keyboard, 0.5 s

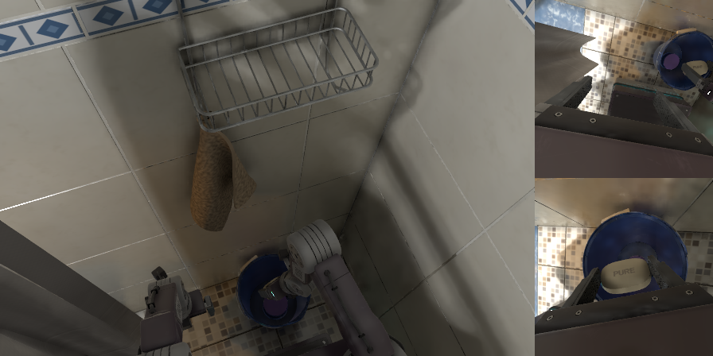R 26 1400 351, -29 94 19, 79 12 60, 84. L -196 1171 207, 0 100 0, 94 0 33, 110. Camera 1689, 0 89 46, 100 0 0

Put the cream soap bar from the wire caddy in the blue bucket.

R> a3 f67 w3 k1 q1 x4
